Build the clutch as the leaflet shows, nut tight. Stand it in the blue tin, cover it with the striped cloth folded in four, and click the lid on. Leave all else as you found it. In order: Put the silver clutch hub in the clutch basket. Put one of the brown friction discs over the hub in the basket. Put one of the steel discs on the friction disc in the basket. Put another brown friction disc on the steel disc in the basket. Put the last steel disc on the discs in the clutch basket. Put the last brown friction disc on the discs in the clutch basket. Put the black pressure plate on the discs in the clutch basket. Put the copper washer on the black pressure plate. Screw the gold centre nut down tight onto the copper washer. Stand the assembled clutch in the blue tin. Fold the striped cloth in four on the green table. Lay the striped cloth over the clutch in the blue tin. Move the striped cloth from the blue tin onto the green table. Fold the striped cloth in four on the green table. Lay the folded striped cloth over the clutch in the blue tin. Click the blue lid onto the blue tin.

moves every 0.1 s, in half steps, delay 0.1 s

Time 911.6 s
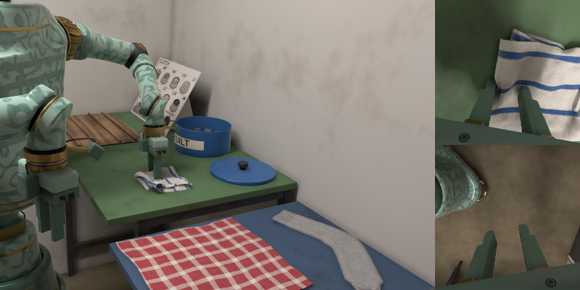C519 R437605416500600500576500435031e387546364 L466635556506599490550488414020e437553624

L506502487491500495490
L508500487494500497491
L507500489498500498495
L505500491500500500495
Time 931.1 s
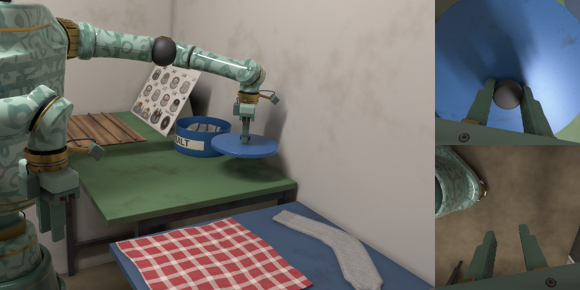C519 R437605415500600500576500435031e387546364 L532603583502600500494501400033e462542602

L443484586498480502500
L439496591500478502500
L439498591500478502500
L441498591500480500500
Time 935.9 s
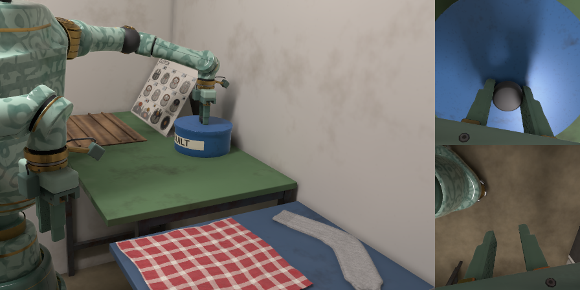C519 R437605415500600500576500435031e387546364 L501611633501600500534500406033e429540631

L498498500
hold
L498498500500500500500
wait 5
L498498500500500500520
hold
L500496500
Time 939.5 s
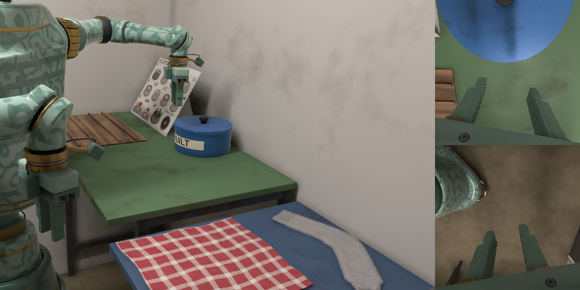C519 R437605415500600500576500435031e387546364 L476590617501600500534499406053e406534637

hold
hold
hold
hold
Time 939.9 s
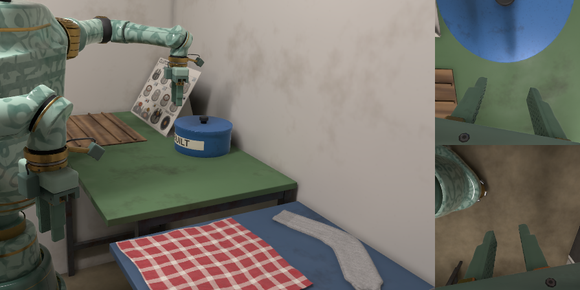C519 R437605416500600500576500435031e387546364 L476590617501600500534499406053e406534637

done
